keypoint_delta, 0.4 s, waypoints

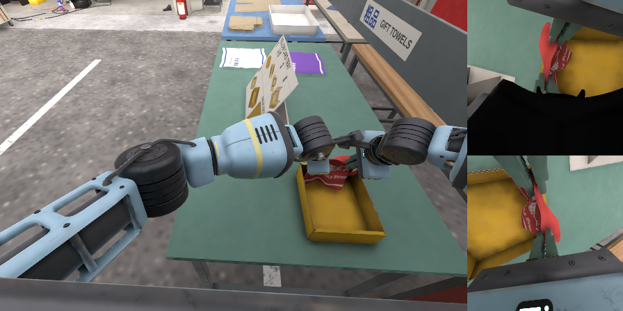R 336 467 385, 1 89 46, 4 -46 88, 4. L 254 464 394, 45 80 39, -5 46 -89, 5. Base. Camera 1396, 0 75 67, 100 0 0

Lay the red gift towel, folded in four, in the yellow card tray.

R505547439488504489488511482 L504547436489507493488514486 B500500500
